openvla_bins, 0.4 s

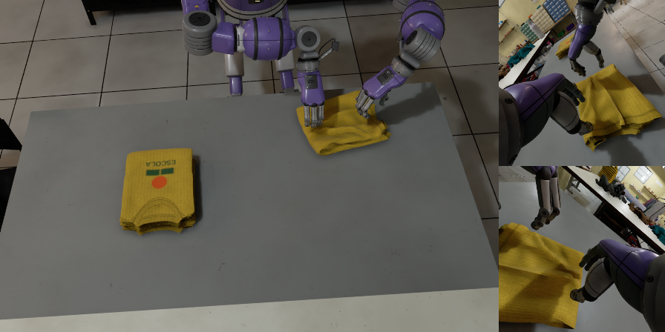R 191 -153 1510, 6 57 82, 8 82 -57, 53, tips 15 13 124, 21 81 126, 4 81 126, -13 81 122. L 348 -173 1471, 6 57 82, 92 -35 18, 47, tips 15 -16 125, 21 -78 126, 4 -78 125, -13 -78 122. Base. Camera 1237, -6 -57 -82

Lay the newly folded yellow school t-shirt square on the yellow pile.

124 119 126 131 148 158 150 128 128 128 128 130 128 128 129 128 128 128 128 103 149 115 129 137 139 127 128 128 128 128 128 128 128 128 128 128 128 128 128 128 128
